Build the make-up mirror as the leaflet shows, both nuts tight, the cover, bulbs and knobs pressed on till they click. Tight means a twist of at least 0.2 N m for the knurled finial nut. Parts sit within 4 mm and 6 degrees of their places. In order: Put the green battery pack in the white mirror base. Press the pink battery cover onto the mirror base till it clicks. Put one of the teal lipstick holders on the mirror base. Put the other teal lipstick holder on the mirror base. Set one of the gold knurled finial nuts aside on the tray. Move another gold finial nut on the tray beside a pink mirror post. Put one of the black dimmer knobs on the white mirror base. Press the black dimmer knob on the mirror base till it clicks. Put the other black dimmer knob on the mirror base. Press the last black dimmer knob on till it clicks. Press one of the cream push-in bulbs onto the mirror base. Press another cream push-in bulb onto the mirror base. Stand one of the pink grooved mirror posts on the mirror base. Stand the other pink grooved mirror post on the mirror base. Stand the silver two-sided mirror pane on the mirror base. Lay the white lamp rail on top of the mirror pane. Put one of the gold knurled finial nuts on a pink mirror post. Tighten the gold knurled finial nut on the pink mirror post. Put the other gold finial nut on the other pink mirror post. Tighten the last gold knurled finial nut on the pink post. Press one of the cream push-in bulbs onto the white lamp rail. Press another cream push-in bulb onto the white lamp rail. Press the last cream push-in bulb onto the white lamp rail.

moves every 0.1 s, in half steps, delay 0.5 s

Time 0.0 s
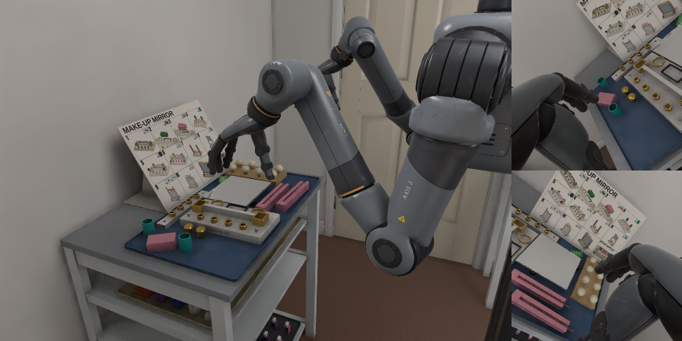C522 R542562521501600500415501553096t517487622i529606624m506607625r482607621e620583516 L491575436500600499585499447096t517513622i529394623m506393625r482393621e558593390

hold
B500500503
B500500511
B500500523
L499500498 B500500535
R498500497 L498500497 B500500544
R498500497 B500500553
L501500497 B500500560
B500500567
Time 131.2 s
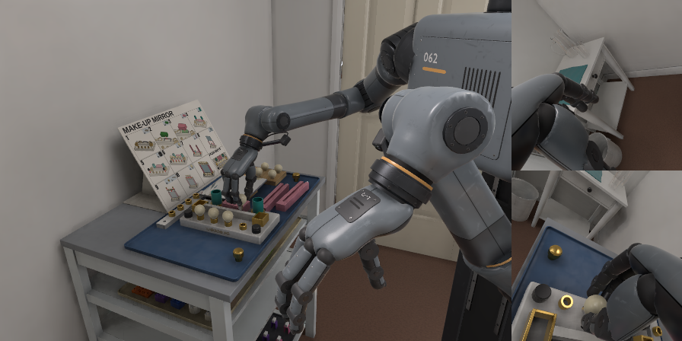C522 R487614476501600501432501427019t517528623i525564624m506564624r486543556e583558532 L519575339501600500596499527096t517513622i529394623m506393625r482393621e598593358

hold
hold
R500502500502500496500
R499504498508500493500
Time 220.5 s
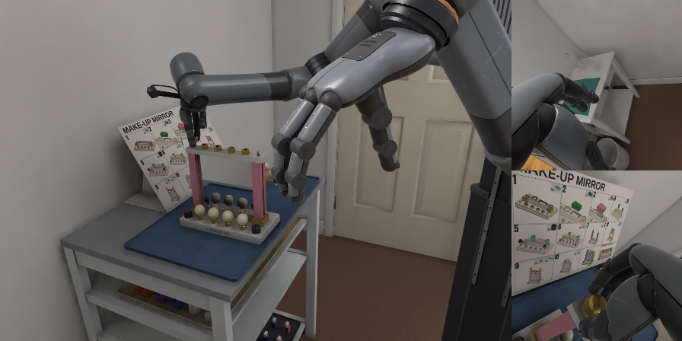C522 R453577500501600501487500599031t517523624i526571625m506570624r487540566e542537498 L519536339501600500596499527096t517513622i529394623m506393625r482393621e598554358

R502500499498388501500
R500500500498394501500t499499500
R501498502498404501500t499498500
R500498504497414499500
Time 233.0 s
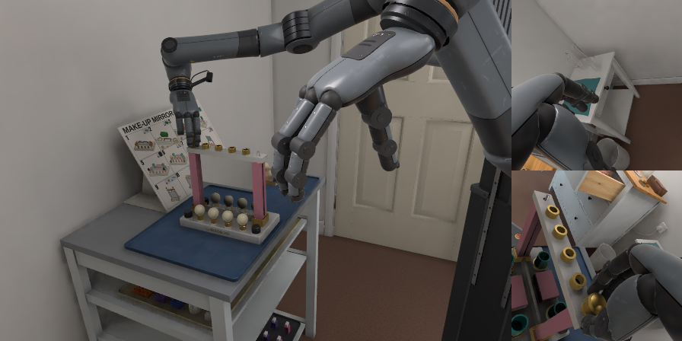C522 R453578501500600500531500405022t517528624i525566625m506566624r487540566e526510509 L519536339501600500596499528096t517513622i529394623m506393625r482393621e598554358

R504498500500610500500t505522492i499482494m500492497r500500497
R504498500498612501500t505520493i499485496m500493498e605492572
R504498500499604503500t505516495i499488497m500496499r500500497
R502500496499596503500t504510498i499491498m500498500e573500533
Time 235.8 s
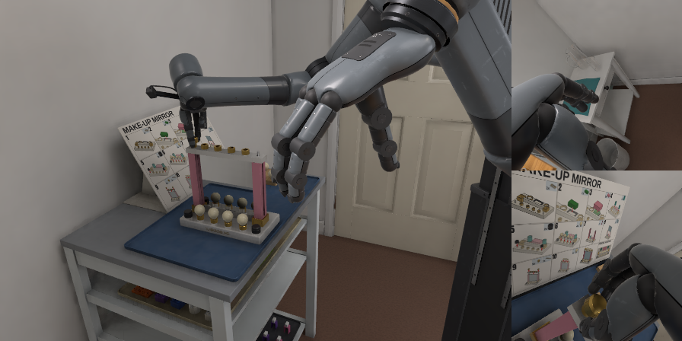C522 R453578500501600501496499600030t516523624i526571625m506569624r487541562e542540493 L519536339501600500596499527096t517513622i529394623m506393625r482393621e598554358

hold
R500496500500452500500e534498545
R500494500500404500500
R505496501500390500500
R505498501500388500500e574470591
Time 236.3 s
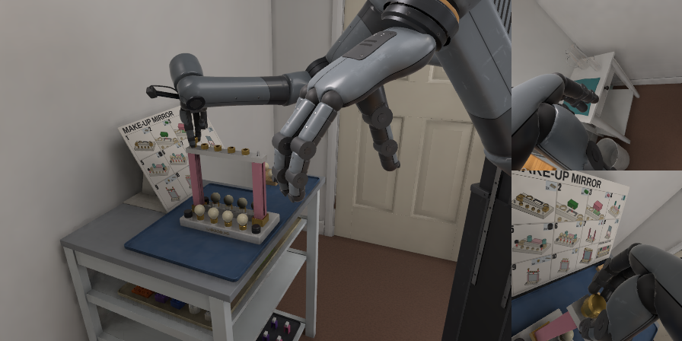C522 R454578500501600501496499600031t516523624i526571624m506570625r487540567e542540493 L519536339501600500596499527096t517513622i529394623m506393625r482393621e598554358

R503498501498386501500
R501498497497386499500
R501500497500386500500t499500500
R500500500498388501500
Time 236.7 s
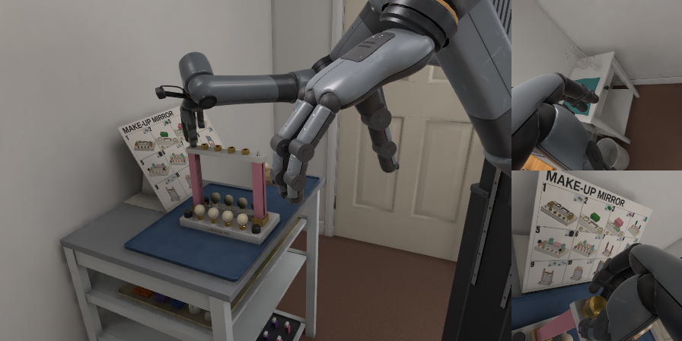C522 R453577500501600501462500592031t517523624i526571624m506571625r487540567e549539502 L519536339501600500596499527096t517513622i529394623m506393625r482393621e598554358

R502498503498400501500t499499500
R500496504498410501500
R498496504497412499500
R497498502497414499500t500499500
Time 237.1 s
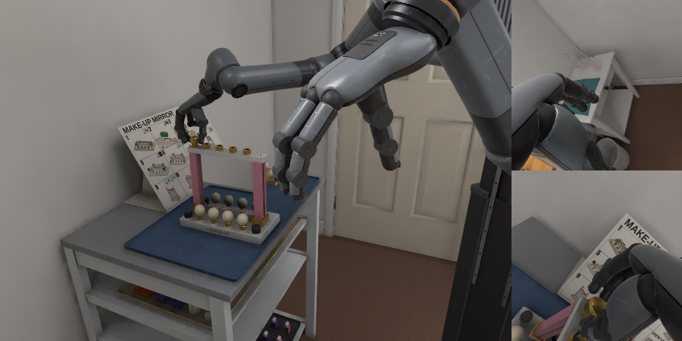C522 R454578500502600501405501532031t517523624i526571624m506571625r487540567e563530520 L519536340501600500596499527096t517513622i529394623m506393625r482393621e598554358

R497498499498414501500
R499498498498404501500t501500500
R499498498499392498500t500502500i500499500m500498500
R497500499499388498500t500505500i500496500m500495500
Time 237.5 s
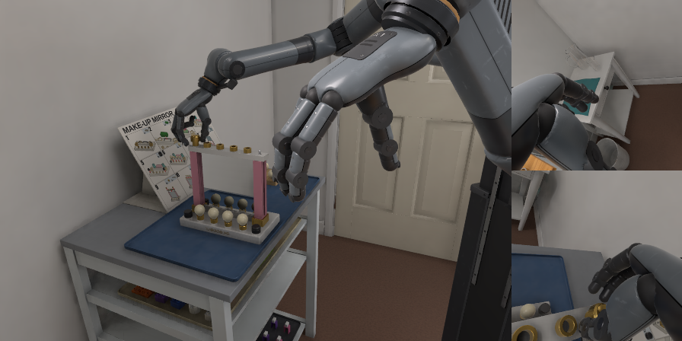C522 R454578501501600502414502449031t517523624i526571624m506571625r487540567e558512531 L519536340501600500596499527096t517513622i529394623m506393625r482393621e598554358

R496502498499390498500t500505500
R499500494499424498500t500505500i500496500m500495500
Rt500501500i500499500m500499500
R504496502502494499500t501513497i500494499m500494498r500500499
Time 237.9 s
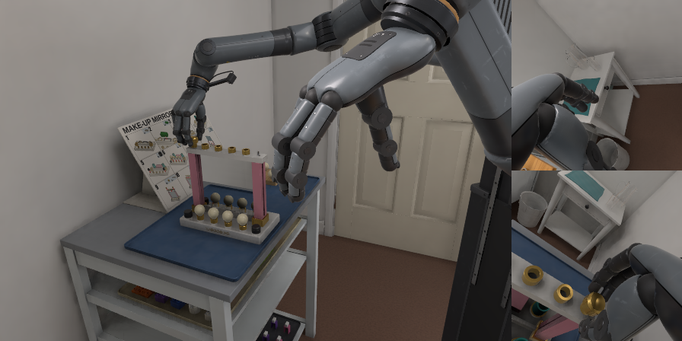C522 R454578502500600501467501405032t517522624i526571624m506570625r487540567e542513522 L519536340501600500596499527096t517513622i529394623m506393625r482393621e598554358

R505498504502502499500t502524491i499488496m500489495r500500497
R503500501500538500500t503528488i499485495m500487494
R500500500500584500500t503523491m500490496r500500497
R503498501500608500500t504521492r500500497
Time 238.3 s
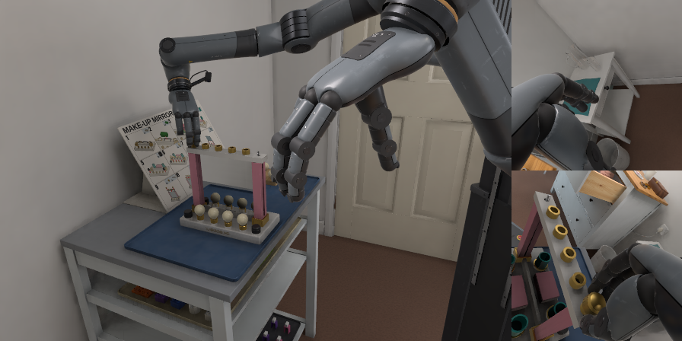C522 R453578501500600500531500405022t517528624i525567625m506565625r487540567e526510508 L519536339501600500596499528096t517513622i529394623m506393625r482393621e598554358

R504498500500612500500t504522492r500500497
R504498500499606503500t504520493i499487497m500491497r500500497
R502500499499598503500t504517494i499489497m500493497r500500497
R500500496498594501500t504515496i499491498m500494498e564510522
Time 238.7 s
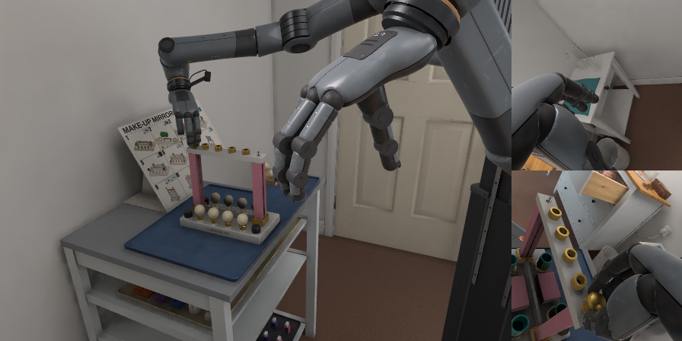C522 R454578501501600501512501401015t516532622i525566624m506562623r487540564e535513516 L519536339501600500596499527096t517513622i529394623m506393625r482393621e598554358

R500500496499590503500t503512496i499492498m500495498r500501498
R500500496499588503500t503510497i499493498m500497499e542546489
R500500496499594503500t503509498i499494499r500501499
R501500497501606502500t503510497i499493498r500501499
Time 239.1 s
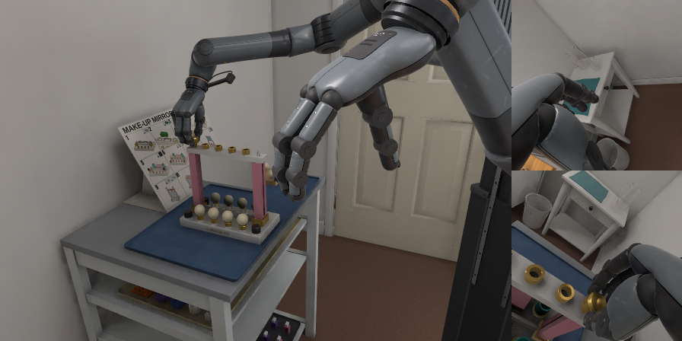C522 R454578502502600502443502418015t516532623i525566624m506562623r487540561e551513527 L519536340501600500596499527096t517513622i529394623m506393625r482393621e598554358

R498500497501612502500t503513497i499492498m500496499r500501499
R498500497501614502500r500501499
R496500498503614501500i499491498m500495499r500501499
R496500498502612499500t502512497i499492498m500496499
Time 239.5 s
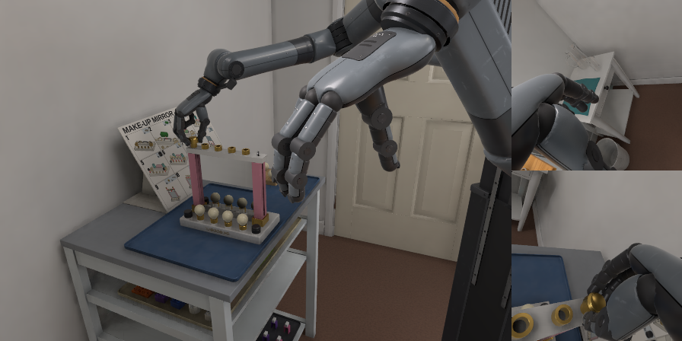C522 R454578501502600501404502473016t516531623i525566624m506562623r487541558e563518529 L519536339501600500596499527096t517513622i529394623m506393625r482393621e598554358

R496500498502612499500t502510497i499493498m500497499e421522410
R498500497502610499500t502508498i500495499m500498499
R499500498502576499500t502503500i500498500m500499500
R499498498502530499500t501500500i500501500m500499500
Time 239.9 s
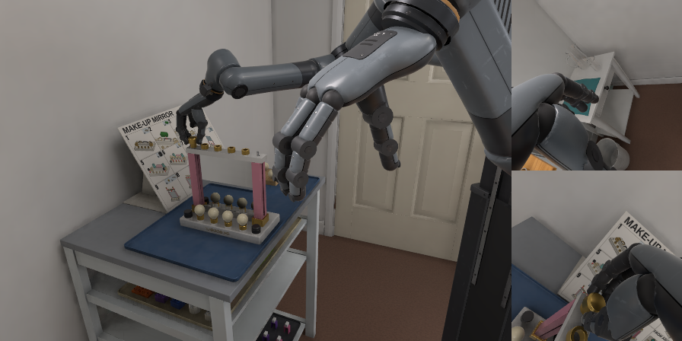C522 R454578501501600500421501561016t517531623i525566625m506561624r486542557e558537511 L519536339501600500596499527096t517513622i529394623m506393625r482393621e598554358

Rt502499500i500502500m500501500
Rt502499500i500502500m500502500
Rt501498500i500503500m500503500
Rt501496500i500505500m500505500r500500501
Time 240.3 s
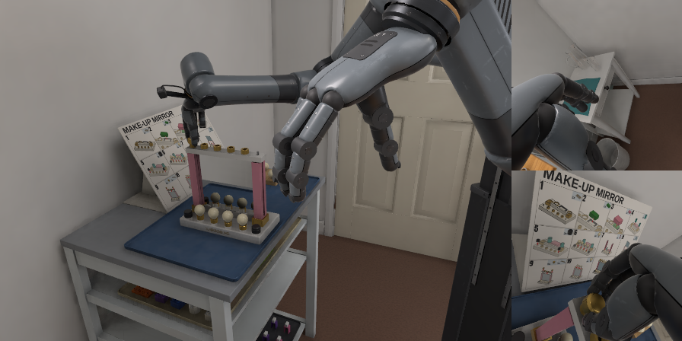C522 R454578500501600500482500598016t515530623i525565624m506562624r486543556e546540496 L519536339501600500596499527096t517513622i529394623m506393625r482393621e598554358

Rt501494500i500503500m500507500r500499505
hold
Rt500498500r500499505
Rr500499505
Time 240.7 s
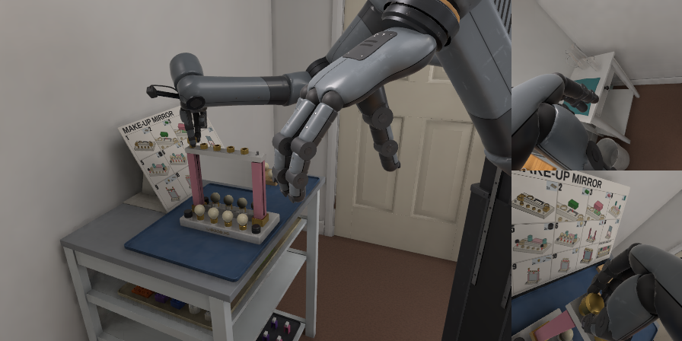C522 R454578500501600500495500600020t516528624i525567625m506563624r486543556e543540493 L519536339501600500596499527096t517513622i529394623m506393625r482393621e598554358

Rr500499505
hold
hold
R499498498500456500500
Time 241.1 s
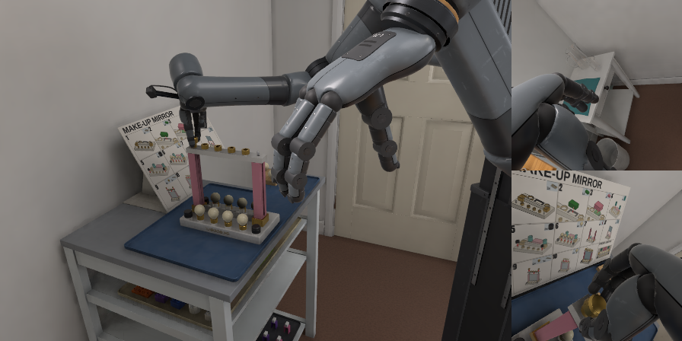C522 R453578500501600500495500600031t517523624i526571625m506570624r487542560e542540493 L519536339501600500596499527096t517513622i529394623m506393625r482393621e598554358

R499496498500412500500e564496576
R505496501500398500500
R505496501500394500500
R503498501498394501500
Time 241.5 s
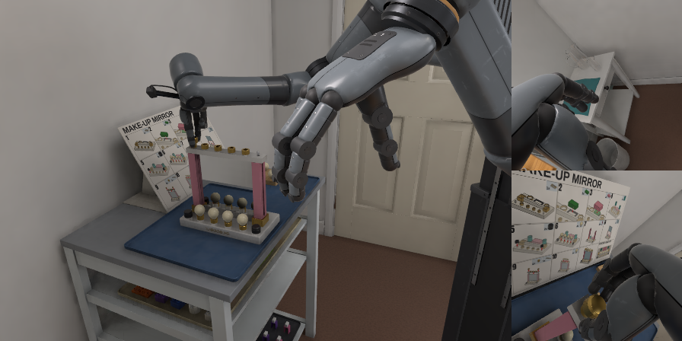C522 R453578500501600500495500600032t517522624i526571625m506571624r487541566e542540493 L519536340501600500596499527096t517513622i529394623m506393625r482393621e598554358

R502500499498394501500e554450580
R500500500498394501500
R501498502498396501500
R502498503498402501500
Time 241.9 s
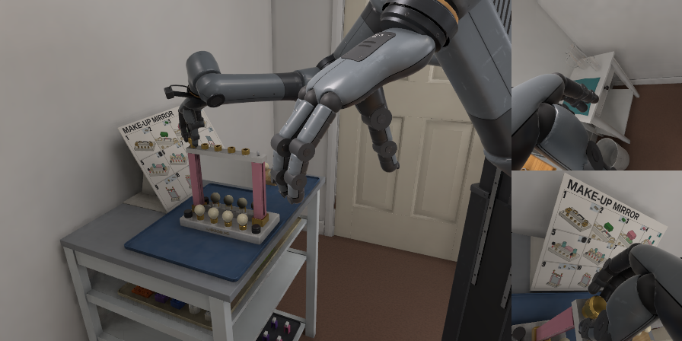C522 R453577500502600501447500585032t517523624i526571625m506571624r487541566e553539505 L519536339501600500596499527096t517513622i529394623m506393625r482393621e598554358

R502500503498406501500
R499500503498410501500e464442521
R498496504500412500500
R498496501499410498500
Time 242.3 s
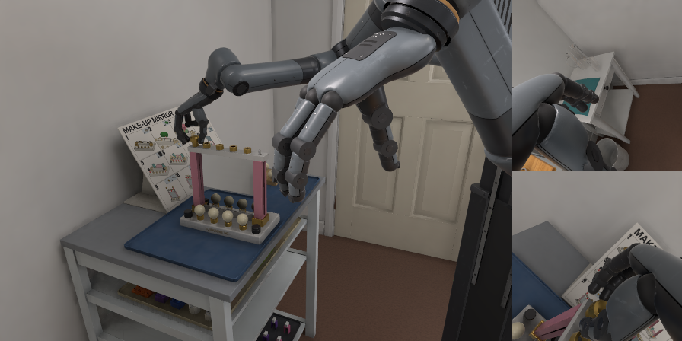C522 R454578500502600501402501520030t517524623i526571625m506571624r487541566e564528522 L519536339501600500596499527096t517513622i529394623m506393625r482393621e598554358

R497496499497402499500
R499498498497396499500
R498498497499394498500
R498496497499410498500
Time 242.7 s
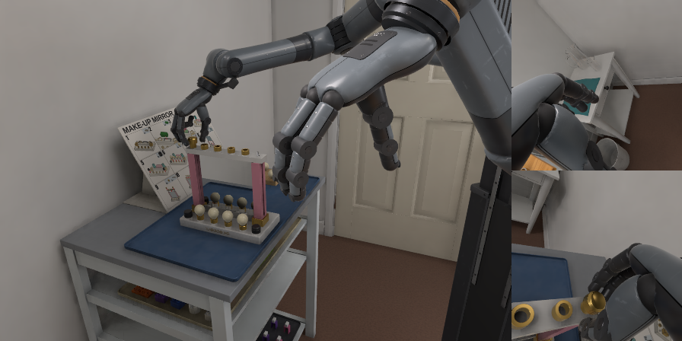C522 R454578501501600502413502450031t517523624i526571625m506571624r487541566e560514530 L519536340501600500596499527096t517513622i529394623m506393625r482393621e598554358

R498494497499452498500
hold
R504498500500498500500
hold
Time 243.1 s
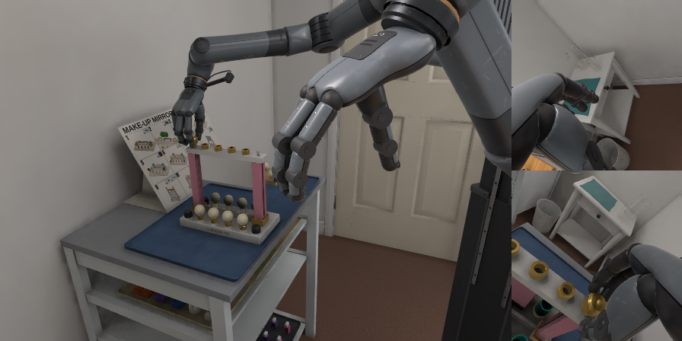C522 R454578502500600501469501405031t517523624i526571625m506571624r487541566e545513523 L519536340501600500596499527096t517513622i529394623m506393625r482393621e598554358

hold
hold
hold
R497500499
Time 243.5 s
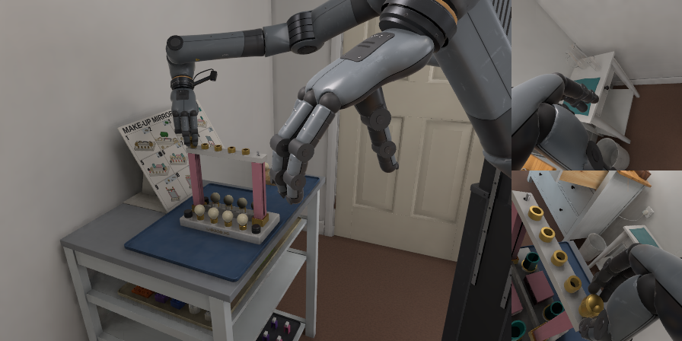C522 R454577501501600501510500401031t517523624i526571625m506571624r487541566e533512515 L519536339501600500596499528096t517513622i529394623m506393625r482393621e598554358

hold
R500500500
hold
hold
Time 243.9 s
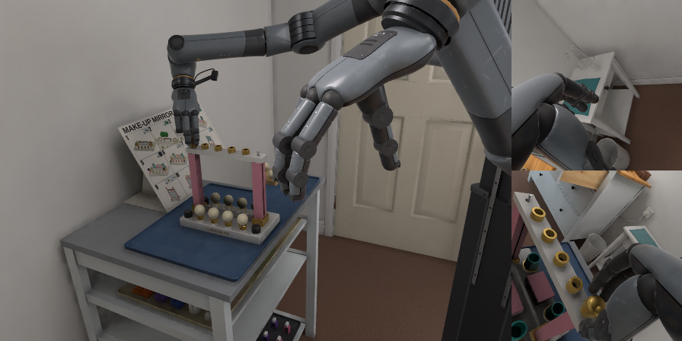C522 R454577501500600500510500401031t517523624i526571625m506571624r487541566e533512515 L519536340501600500596499527096t517513622i529394623m506393625r482393621e598554358

R502504499
R503508501502500499500t500503500i500497500m500497500
R503506501t500505500i499495500m500495500
Ri499495500
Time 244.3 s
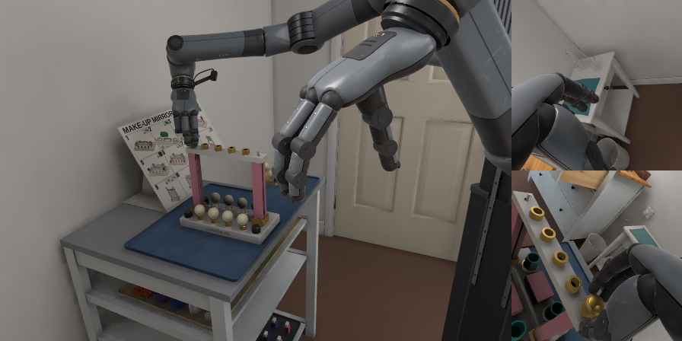C522 R454577501500600500510500401031t517523624i526571625m506571624r487541566e532512514 L519536339501600500596499527096t517513622i529394623m506393625r482393621e598554358

Rt500504500i499494500m500495500
Rt500504500i499494500m500495500
Rt500499500i500499500m500495500
Rt500501500i500498500m500499500
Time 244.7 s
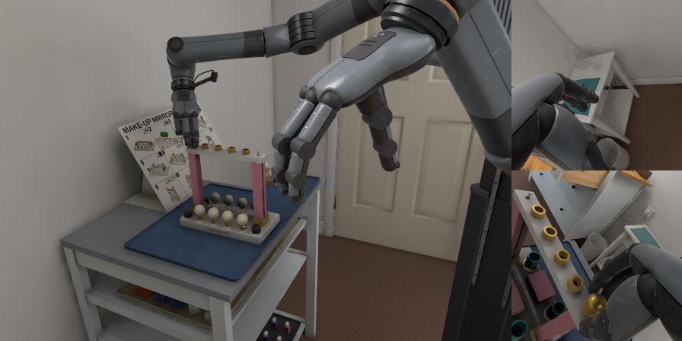C522 R454579501501600501510501401026t517525624i525568625m506568624r487541566e532512514 L519536339501600500596499527096t517513622i529394623m506393625r482393621e598554358

Rt502517495i499491497m500494497r500500499
Rt504531488i499483494m500488494r500500497
Rt504531488m500487494
R500498500500504500500t504530488i499483494m500487494r500500497
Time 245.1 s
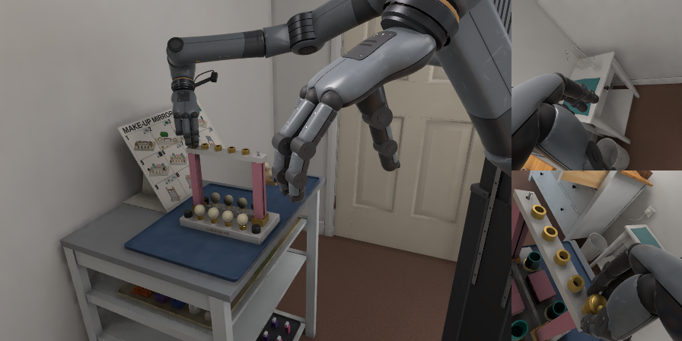C522 R454579501501600501510501401020t517527624i525564625m506563625r487541566e532512514 L519536339501600500596499527096t517513622i529394623m506393625r482393621e598554358

R500500500500526500500r500500497
R502502499500552500500t505530488i499482494m500486494
R503502501500562500500t507534485i498480492m500484492r500500497
R502502503499564503500t508538482i498479491m500482491
R500502500499564503500t509540481i498478491m500481491r500501497
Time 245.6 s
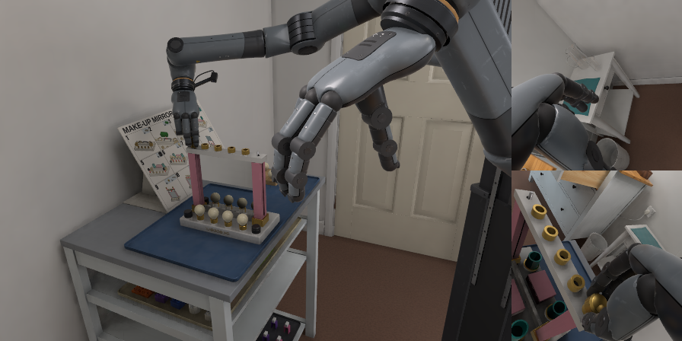C522 R454579501501600501510501400016t516530623i525563625m506562624r487541563e532512514 L519536340501600500596499527096t517513622i529394623m506393625r482393621e598554358

R500502500500560500500i498479491m500480490
R500500500500538500500i499482493r500501498
R500500500t512540480r500501499
hold
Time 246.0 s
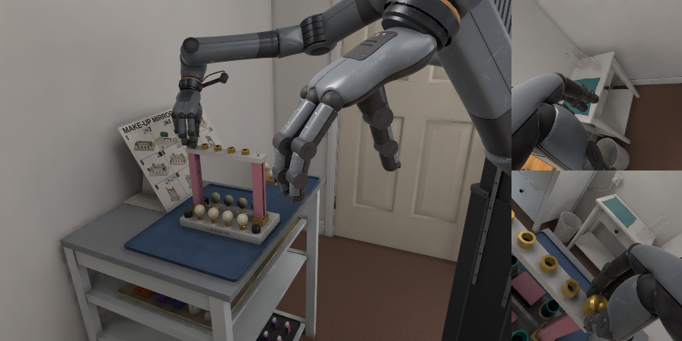C522 R454579501501600501472501404016t514530623i525562625m506563624r487541560e541514521 L519536339501600500596499527096t517513622i529394623m506393625r482393621e598554358

hold
hold
Rt510531488i499487495m500484493
Rt503511497i500495498m500494498
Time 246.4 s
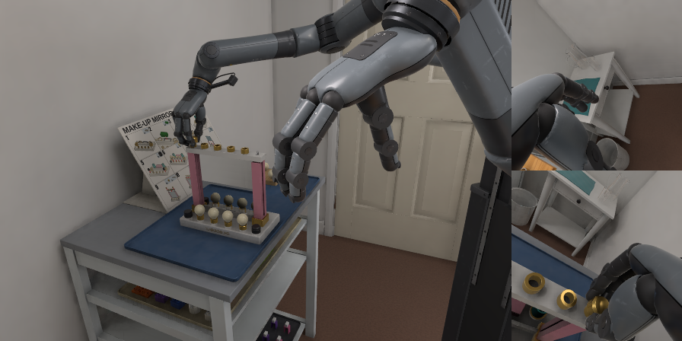C522 R454579501501600501441501419015t511530623i525559624m506563624r487542557e552514527 L519536339501600500596499527096t517513622i529394623m506393625r482393621e598554358

Rt500499500i500501500m500501500
Rt500499500i500501500
Rt500499500i500502500m500501500
Rt500499500i500502500m500502500
Rt501496500i501506500m500504500r500499501
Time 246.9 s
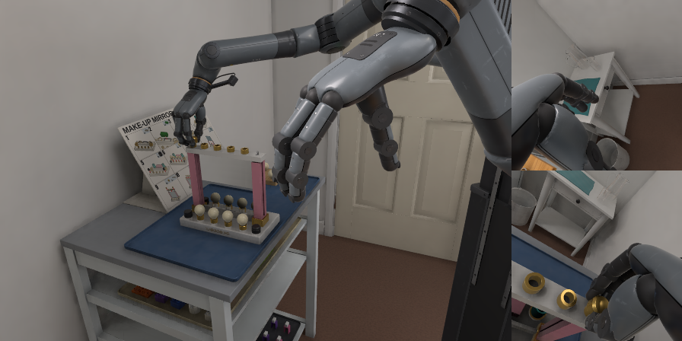C522 R454579501501600501441501419015t512530623i525559624m506564625r486542557e552514527 L519536339501600500596499527096t517513622i529394623m506393625r482393621e598554358

Rt504497500i501506500m500504500r500499505
Rt504499500i501506500m500501500r500498506
Rt503501500i500502500m500499500r500498506
Rt502498500i500503500m500502499r500499505
R500494500t501497500i500503500
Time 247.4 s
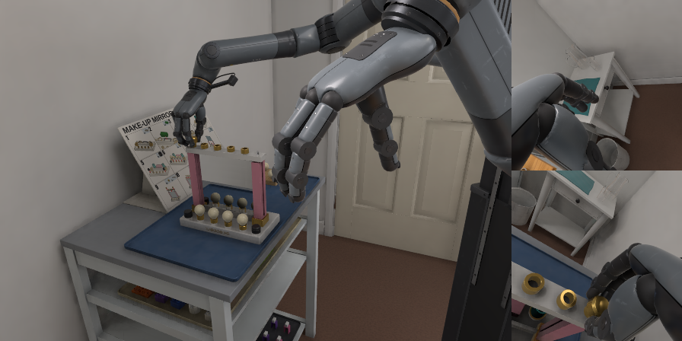C522 R454579501501600501441501419021t511527623i525562624m506566625r486542557e552514527 L519536339501600500596499527096t517513622i529394623m506393625r482393621e598554358

R500490500m500503500
R500492500r500500501
hold
Rt501500500
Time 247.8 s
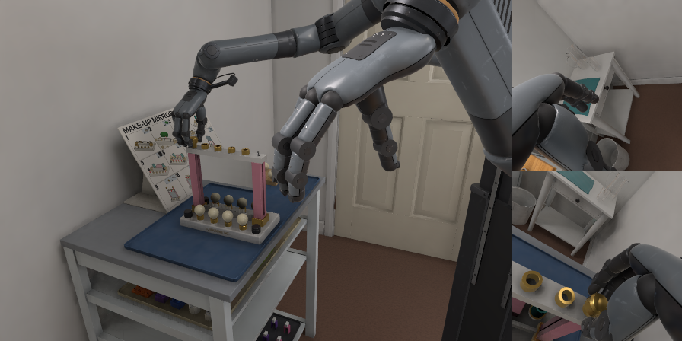C522 R454579501501600501441501419027t515525623i525569624m506569625r487540563e552514527 L519536339501600500596499527096t517513622i529394623m506393625r482393621e598554358

hold
hold
hold
R502498499
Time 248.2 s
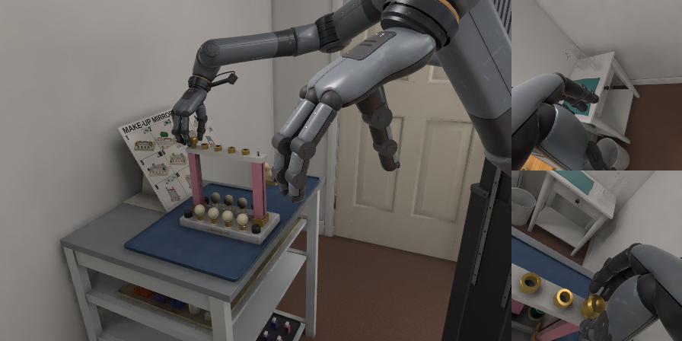C522 R454578501501600501441501419033t516522623i526571624m506572624r487540566e552513528 L519536339501600500596499527096t517513622i529394623m506393625r482393621e598554358

R503498501
hold
hold
hold
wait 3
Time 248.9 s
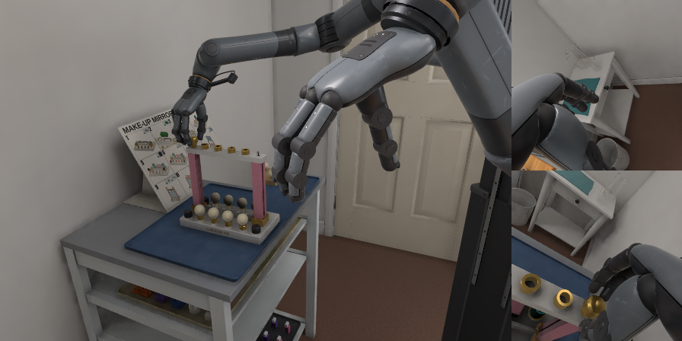C522 R454577501501600501441501419033t517522623i526572624m506572625r487540566e553513528 L519536339501600500596499527096t517513622i529394623m506393625r482393621e598554358

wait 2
R500496500
R500486500
R503474501t500497500i500502500m500502500e503480510
R511460507
R524456516i500502500
R544488532500502500500
R562524547
R572546555499502498500
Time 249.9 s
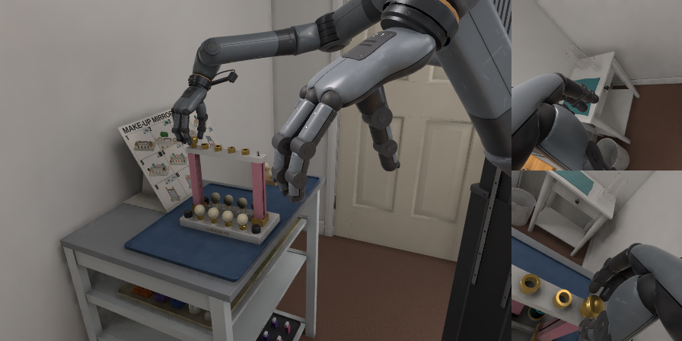C522 R454575501501600501441501419033t517522623i526572624m506572625r487540566e553511529 L519536339501600500596499527096t517513622i529394623m506393625r482393621e598554358

R572552555499502498500
R571554553500502500500
R571554553500502500500
R571554553500502500500e551506504
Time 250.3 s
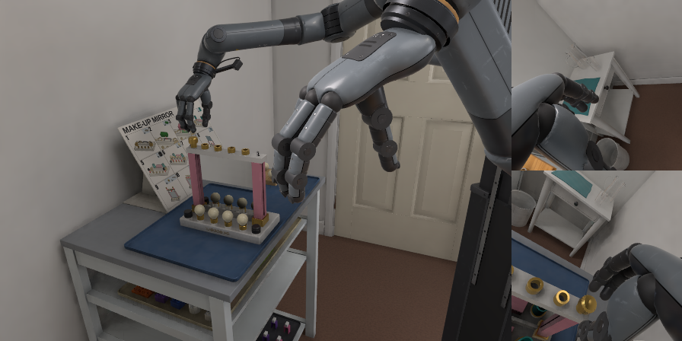C522 R460570505501600501440501420038t517520623i526574624m506574625r487540566e558507533 L519536339501600500596499527096t517513622i529394623m506393625r482393621e598554358

R569554554500504500500
R569554554
R571554553
R572552555501502497500
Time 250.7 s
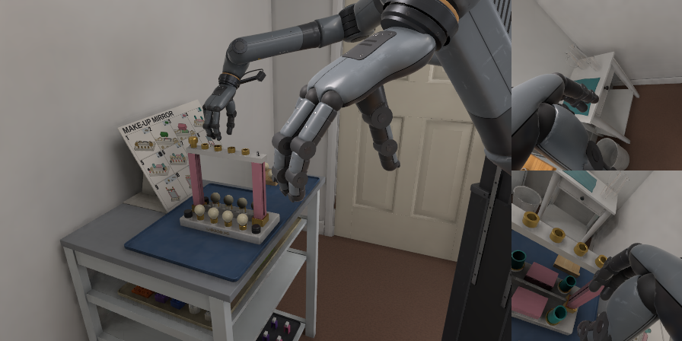C522 R476580517501600501439501421038t517519623i526574624m506574625r487540566e573508536 L519536340501600500596499527096t517513622i529394623m506393625r482393621e598554358

R571552553
R570554552500502500500e527514491
R571554553500504500500
R569552554
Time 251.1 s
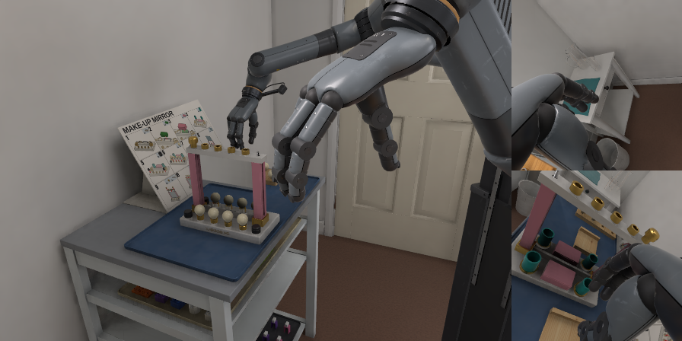C522 R493594530500600500437500422038t517519623i526574624m506574625r487540566e586511535 L519536339501600500596499527096t517513622i529394623m506393625r482393621e598554358

R569552554500502500500
R568552553
R564550550502502499500
R555544542
